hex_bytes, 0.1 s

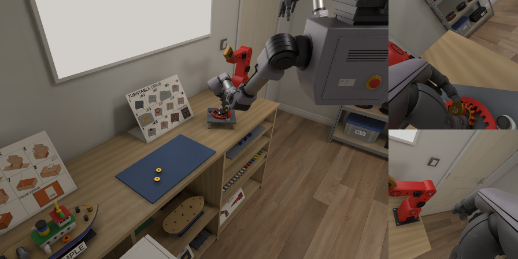R 488 247 1496, 0 100 0, -1 0 100, 96, tips 15 -12 123, 26 105 124, 5 106 125, -16 106 122, -40 102 103. L 209 792 1454, 1 100 0, -75 1 -66, 10, tips 18 -29 124, 22 -62 126, 5 -45 63, -12 -43 56, -28 -40 51. Base. Camera 891, 0 54 84, 100 0 0

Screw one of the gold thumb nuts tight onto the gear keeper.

800800800800800800000800800800800800800800800800800800800800800800800800800803806854FFF800800800800800800800800800800800800800800800800800800
